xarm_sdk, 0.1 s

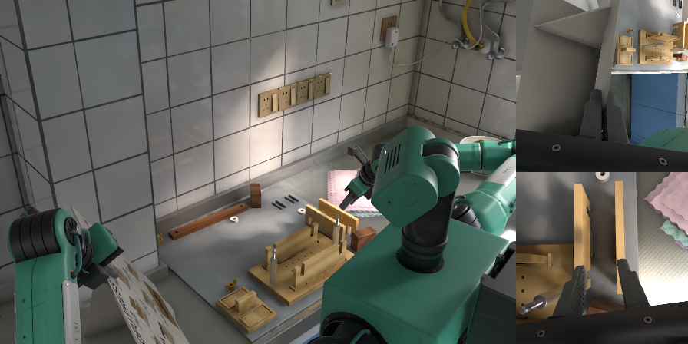R 485 -511 133, 47 0 -88, -3 -100 -1, 35. L 441 364 430, 24 -57 -78, -31 -81 50, 3. Base. Camera -224 778 1048, 55 -67 -49, -77 -64 1
right.set_servo_cartesian([485.2, -511.0, 132.6, -179.2, -28.0, -1.9])
right.set_gripper_position(267)
left.set_servo_cartesian([440.7, 363.8, 430.4, 147.7, -21.8, -8.0])
left.set_gripper_position(21)
base.move(0.0, 0.0, 0.0)

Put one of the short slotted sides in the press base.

right.set_servo_cartesian([503.6, -529.7, 119.8, -179.6, -27.6, -8.7])
left.set_servo_cartesian([440.6, 363.9, 431.1, 147.3, -21.8, -7.8])
left.set_gripper_position(2)
